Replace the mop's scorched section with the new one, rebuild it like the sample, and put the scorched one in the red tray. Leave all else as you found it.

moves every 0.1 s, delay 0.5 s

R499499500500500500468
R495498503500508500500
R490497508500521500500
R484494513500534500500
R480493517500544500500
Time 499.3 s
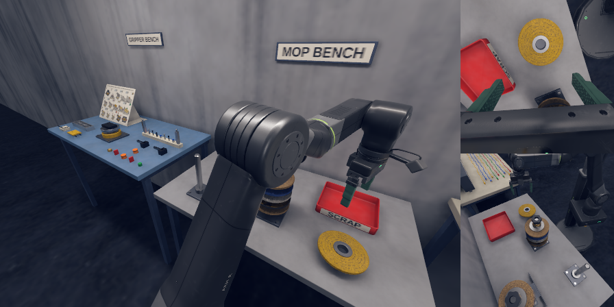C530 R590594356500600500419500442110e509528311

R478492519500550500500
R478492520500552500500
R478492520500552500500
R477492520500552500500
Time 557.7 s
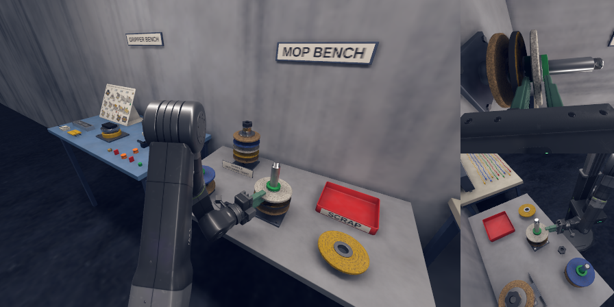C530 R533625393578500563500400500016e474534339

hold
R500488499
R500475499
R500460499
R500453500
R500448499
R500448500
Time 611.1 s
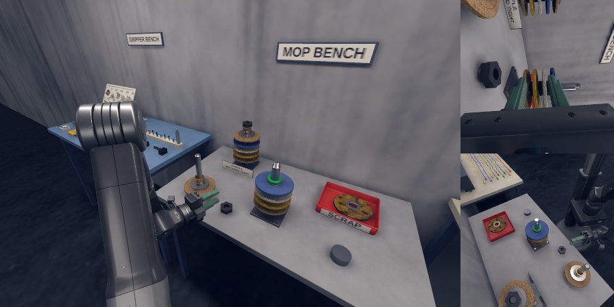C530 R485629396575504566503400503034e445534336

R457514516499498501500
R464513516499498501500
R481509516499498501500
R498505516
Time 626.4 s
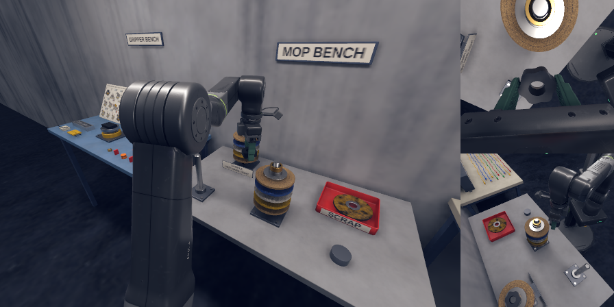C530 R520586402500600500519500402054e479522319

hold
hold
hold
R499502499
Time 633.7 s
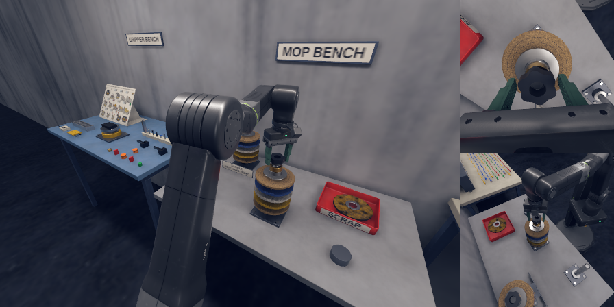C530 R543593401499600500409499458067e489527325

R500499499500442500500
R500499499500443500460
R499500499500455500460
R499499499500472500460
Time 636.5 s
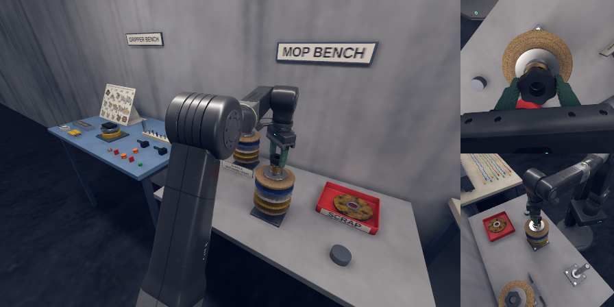C530 R543594401500600500477500597054e489527325

R500500499500558500500
R500500499500556500513
R500499499500545500500
R500499499500530500500
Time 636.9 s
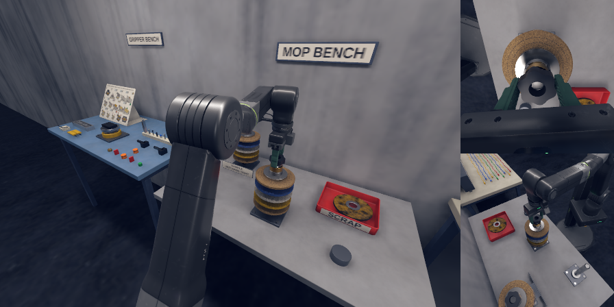C530 R543594401500600500559500581054e490527326

R500500499500516500500
hold
hold
hold
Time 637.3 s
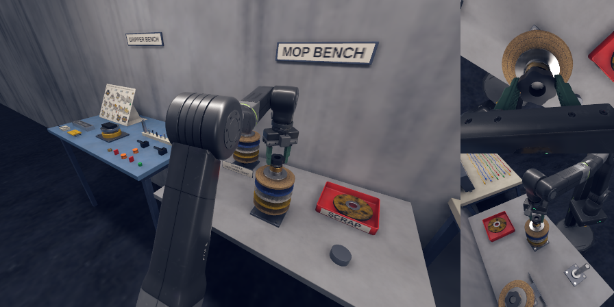C530 R543594401500600500600500499058e489527326

hold
hold
R499499499500476500500
R499499499500452500500
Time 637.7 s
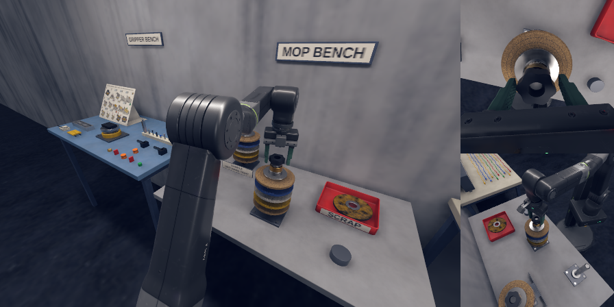C530 R543594401500600500598500478067e489528326

R499499499500443500500
R499499499500442500500
R500499499500442500500
R500499499500443500500
R500499499500443501500
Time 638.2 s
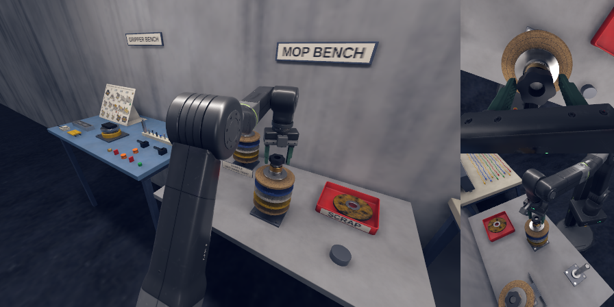C530 R543594401500600500599500514067e489528326

R499499499500442501500
R499500499501442500500
R499500499501443500500
R499499499500443500500
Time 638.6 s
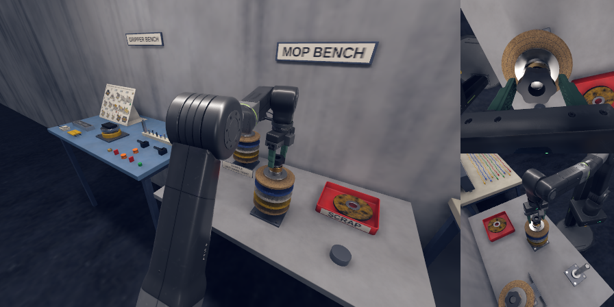C530 R543594401500600500562500578067e489528326

R500499499500442500500
R500499499500442500500
R499499499500443500500
R499500499500443500500
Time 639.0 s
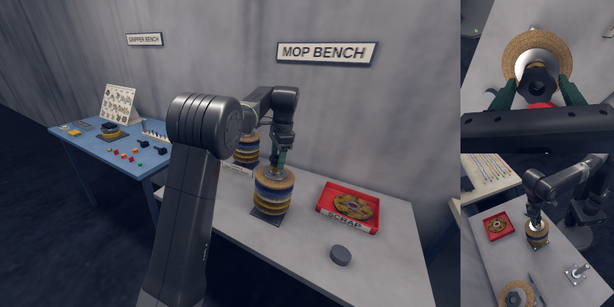C530 R543594401500600500480500598067e489527325

R499500499501442500500
R500499499501442500500
R500499499500442499500
R499499499500443499500
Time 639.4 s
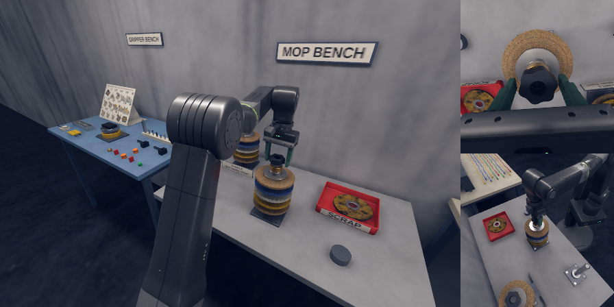C530 R543594401500600500412500548067e490528326

R499499499500443500500
R499499499500442500500
R500500499500442500500
R499499499500443500500
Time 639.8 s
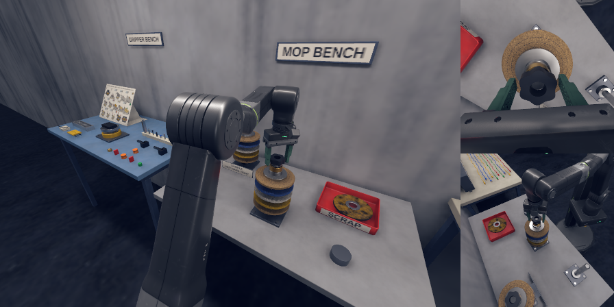C530 R543594401500600500407500464067e490527325

R499499499501443500500
R499499499501442500500
R500499499500445500460
R500499499500458500460
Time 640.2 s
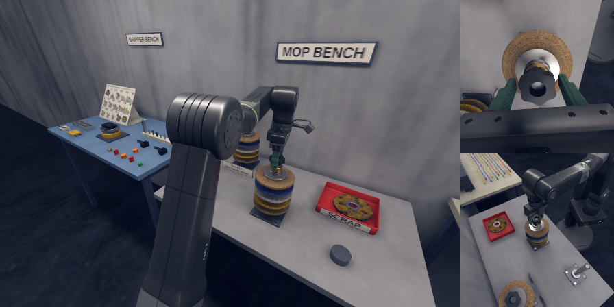C530 R543594401500600500467500405067e489528326

R499500499500477500460
R499499499500511500500
R499499499500541500500
R500499499500555500460
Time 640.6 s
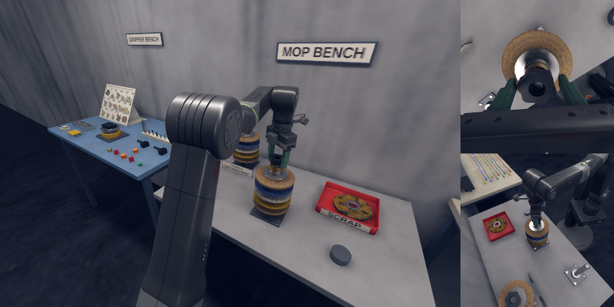C530 R543594401500600500551500414067e489527325

R500499499500558500490
R500499499500558500490
R500499499500558500490
R500499499500558500500
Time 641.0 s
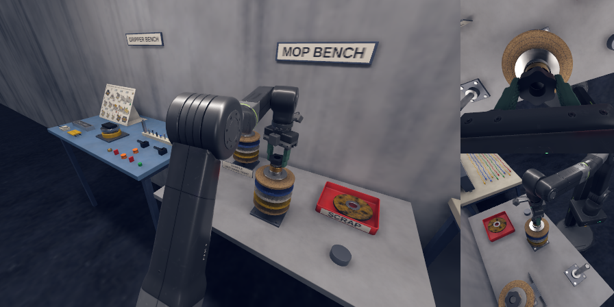C530 R543594401500600500551500414054e489527325

R500499499500558500500
R500499499500557500500
R500499499499557500500
R500499499499558500500
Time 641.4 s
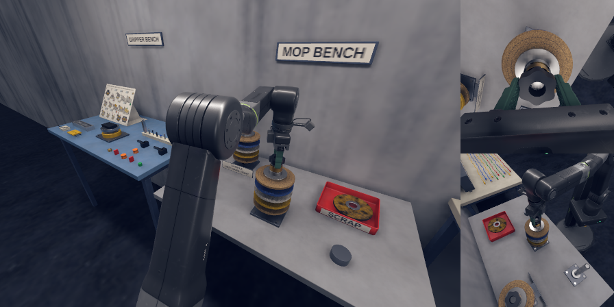C530 R543594401500600500467500406054e489527325

R500499499500558500500
R500499499500558500500
R500499499500558500500
R500499499500557500500
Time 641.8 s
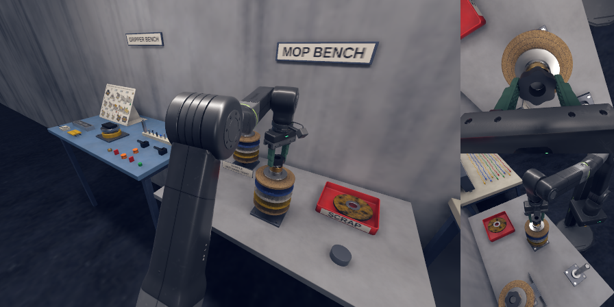C530 R543594401500600500411500454054e489527325

R500499499500557501500
R500499499500558501500
R500499499500558500500
R500499499500558500500
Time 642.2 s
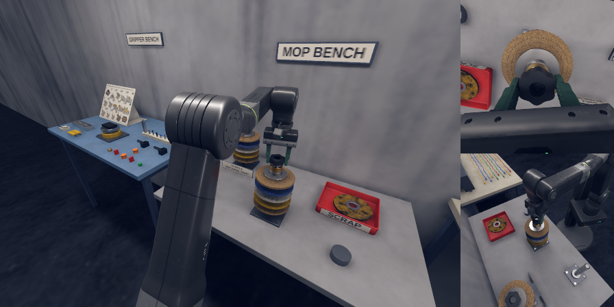C530 R543594401500600500413500549054e489527325

R500499499500558500500
R501499499500557500500
R501499499500557500500
R500499499500558500500
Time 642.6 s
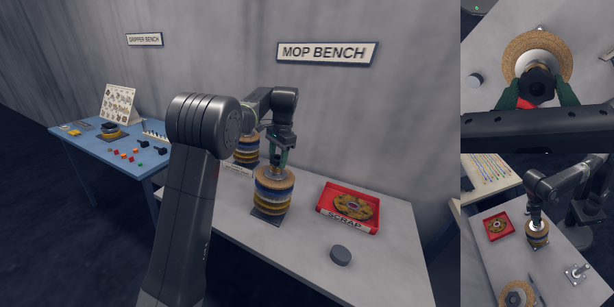C530 R543594401500600500470500596054e489527325

R500499499500558500500
R500499499500558500500
R500499499500555500513
R500499499500542500500
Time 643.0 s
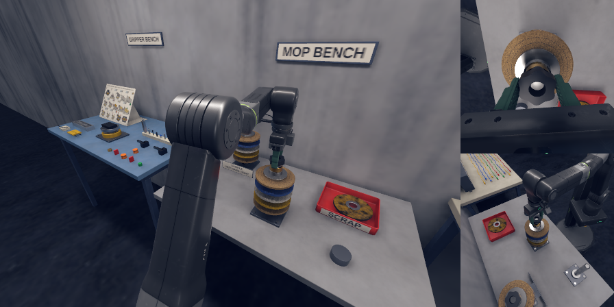C530 R543595401500600500553500584054e489527325

R500499499500527500500
R500499499500513500500
R499500499500504500500
hold
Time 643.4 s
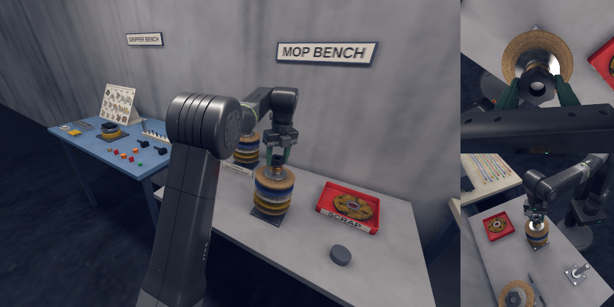C530 R543595401500600500600500504054e489527326

hold
hold
hold
R500499499500476500500
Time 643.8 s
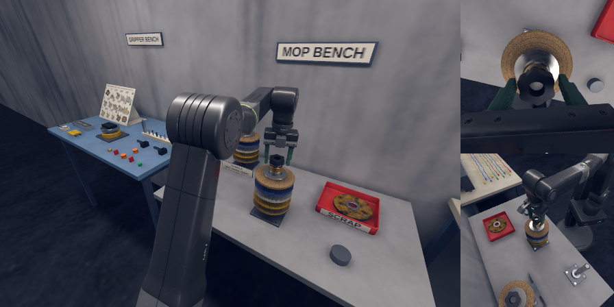C530 R543595401500600500598500478067e489528326

R500499499500452500500
R499499499500443500500
R499499499500442500500
R499499499500442500500
R500500499500443500500
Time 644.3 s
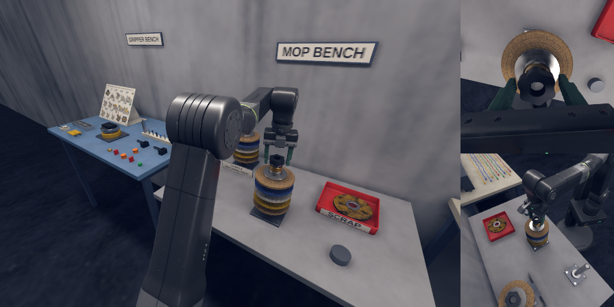C530 R543595401500600500600500492067e489528326

R500500499500443501500
R499499499500442501500
R499499499501442500500
R499499499501442500500
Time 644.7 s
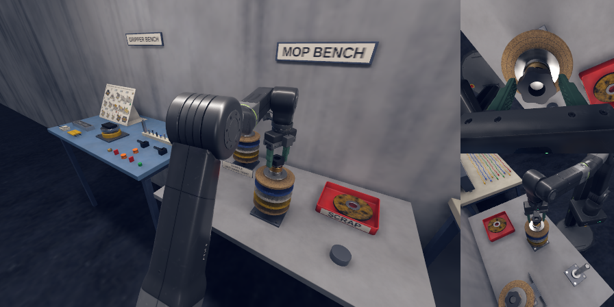C530 R543595401500600500578500563067e489528326

R500499499500443500500
R500499499500443500500
R499499499500442500500
R499499499500442500500
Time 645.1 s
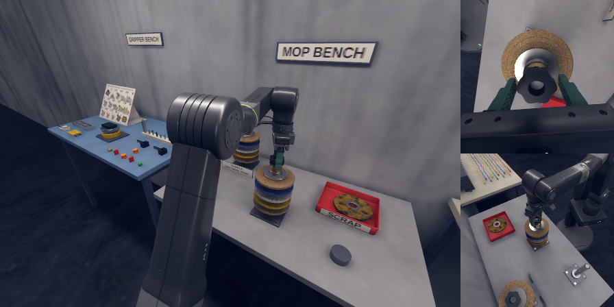C530 R543595401500600500502500600067e489528326

R499500499500443500500
R500500499500443500500
R500499499501442500500
R499499499501442500500
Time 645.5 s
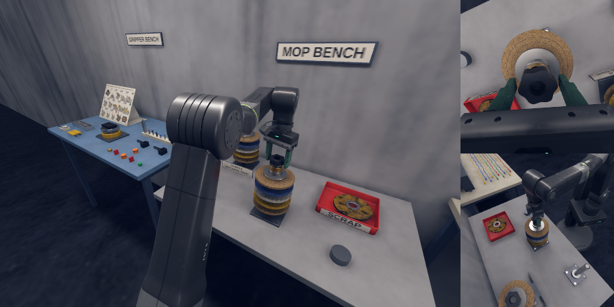C530 R543595401500600500418500557067e489528326

R499499499500443500500
R499499499500443499500
R500500499501442500500
R499499499501442500500
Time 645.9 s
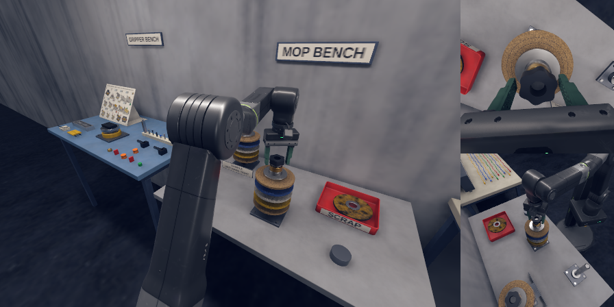C530 R543595401499600500403500474067e490528326

R500499499500443500500
R499499499500443499500
R499500499500442500500
R499499499500445500460
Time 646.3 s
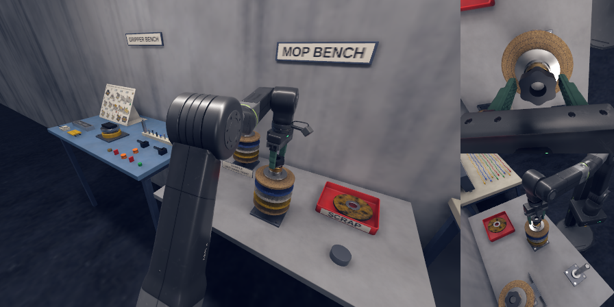C530 R543595401500600500457500410067e490528325

R500499499501458500460
R500499499501477500460
R499499499500511500460
R500499499500542500490
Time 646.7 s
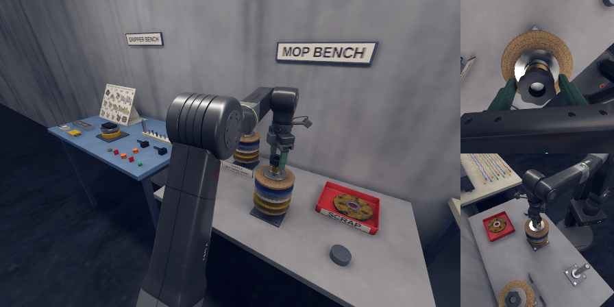C530 R543595401500600500531500405067e489528326

R500499499500555500490
R500499499500558500490
R500499499500558500500
R500499499500557500500
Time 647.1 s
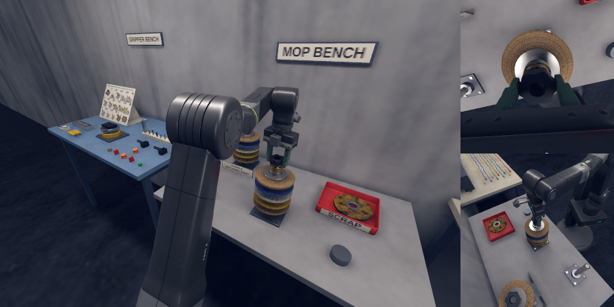C530 R543595401500600500566500425054e489527325

R500499499500557500500
R500499499500558500500
R500499499500558500500
R500499499500558500500
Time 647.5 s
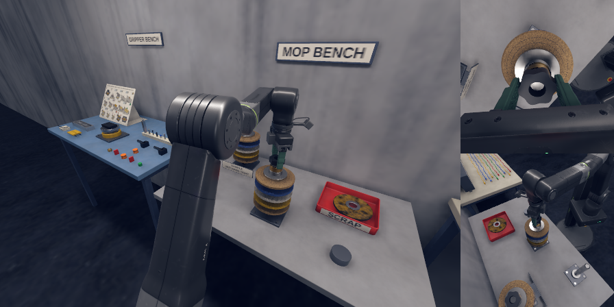C530 R543595401500600500498500400054e489527325

R500499499500558500500
R500499499500557501500
R500499500500557501500
R500499500500558501500
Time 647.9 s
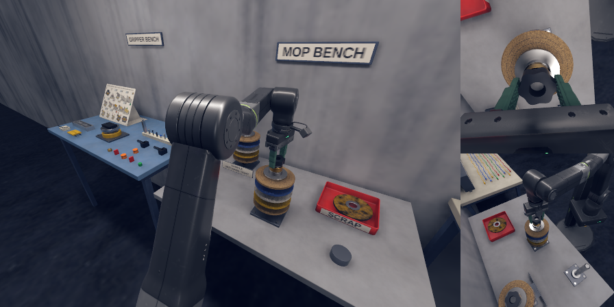C530 R543595401500600500423500437054e489527325

R500499500500558501500
R500499499500558501500
R500499499500558500500
R501499499500558500500
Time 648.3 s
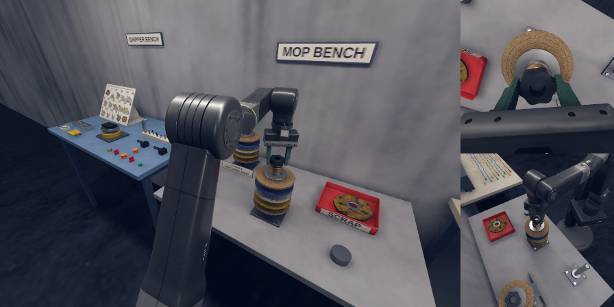C530 R543595401500600500404500528054e489527325

R501499499500557500500
R501499499500557500500
R501499499500558500500
R501499499500558500500
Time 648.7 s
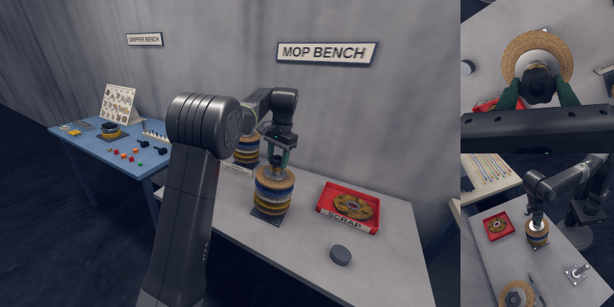C530 R543595401500600500450500587054e489527325

R501499499500558500500
R501499499500558500500
R501499499500558500500
R500499499500555500513
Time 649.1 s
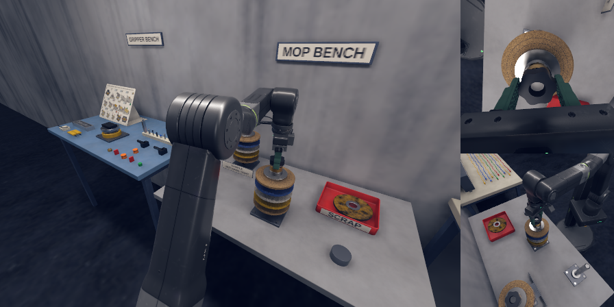C530 R543595401500600500534500594054e490528326

R500499498500542500500
R500499498500527500500
R500499499500513500500
R499499499500504500500
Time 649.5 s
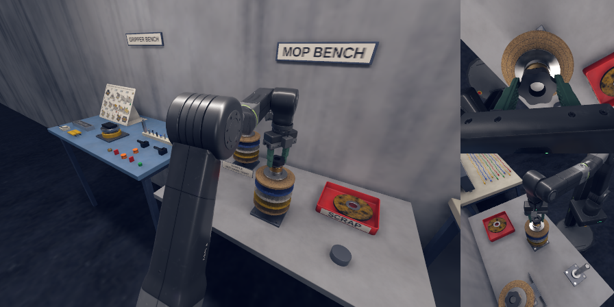C530 R543595401500600500594500534054e490528326

hold
hold
hold
hold
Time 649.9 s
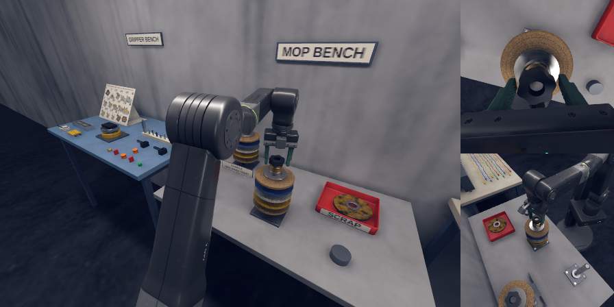C530 R543595401500600500598500479067e489527325

R500500500500476500500
R500500500500452500500
R499499499500443500500
R499499499500442500500
R499499499500442500500
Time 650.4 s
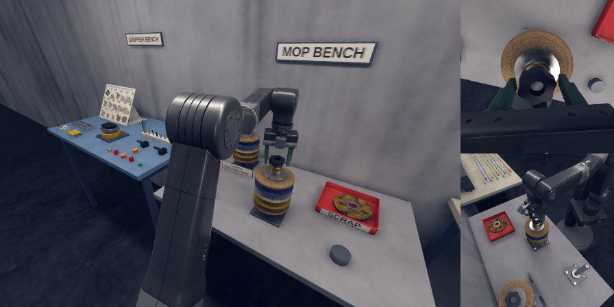C530 R543595401500600500598500478067e489527325

R500500499500442500500
R500499499501443500500
R499499499501443500500
R499499499500442500500
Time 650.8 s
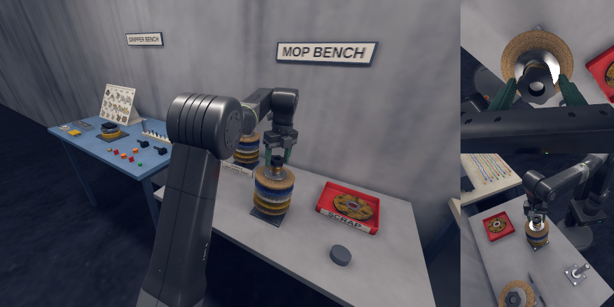C530 R543595401500600500584500554067e489528326

R499499499500442500500
R500499499500443500500
R500499499500443500500
R499500499500442500500
